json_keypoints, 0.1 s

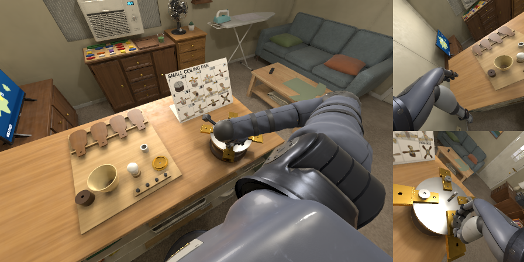R 313 -427 137, 0 0 -100, 4 -100 0, 18, tips 10 29 123, 24 62 125, 6 62 125, -10 43 56, -22 42 51. L 381 331 432, 0 0 -100, -100 0 0, 96, tips 15 12 123, 21 -106 124, 4 -106 125, -13 -107 122, -28 -104 102. Base. Head -40 50. Camera 110 -50 714, 49 -41 -77, -64 -77 0
{"right": {"points": [312.7, -426.1, 256.6, 312.4, -407.9, 136.5, 313.9, -445.5, 136.7], "thumb": [9.9, 29.1, 123.2], "index": [23.8, 61.8, 125.2], "middle": [5.7, 61.6, 125.0], "ring": [-10.2, 43.1, 55.9], "little": [-22.0, 41.5, 51.0]}, "left": {"points": [380.6, 330.8, 552.0, 322.5, 330.9, 432.0, 438.5, 330.8, 432.0], "thumb": [15.0, 12.0, 123.1], "index": [21.1, -105.7, 124.2], "middle": [4.0, -106.2, 125.3], "ring": [-12.5, -106.9, 121.5], "little": [-28.1, -104.4, 102.2]}, "base": [0.0, 0.0, 0.000], "head": [-0.695, 0.880]}

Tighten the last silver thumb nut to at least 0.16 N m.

{"right": {"points": [312.8, -426.2, 257.6, 312.7, -415.2, 137.6, 313.7, -438.2, 137.7], "thumb": [18.7, 45.9, 118.9], "index": [22.1, 53.7, 122.1], "middle": [5.3, 51.6, 120.6], "ring": [-10.7, 42.5, 55.7], "little": [-21.5, 41.3, 51.5]}, "left": {"points": [379.9, 331.5, 551.9, 321.9, 331.5, 431.9, 437.9, 331.5, 431.9]}, "base": [0.1, 0.0, 0.000], "head": [-0.694, 0.880]}
